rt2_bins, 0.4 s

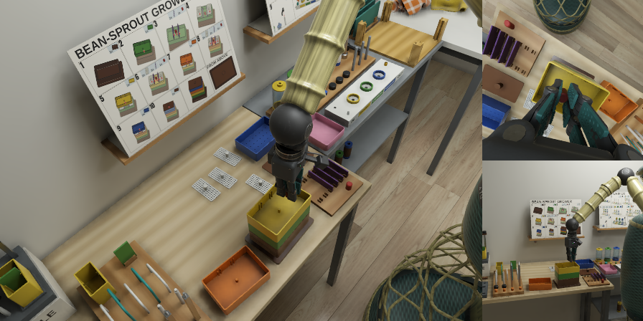R 607 17 989, 0 0 -100, 27 96 0, 13. Base. Camera 518 550 1767, 23 -59 -77, -96 -26 -8

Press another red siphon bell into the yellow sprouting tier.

0 143 141 118 127 129 97 255 128 128 128
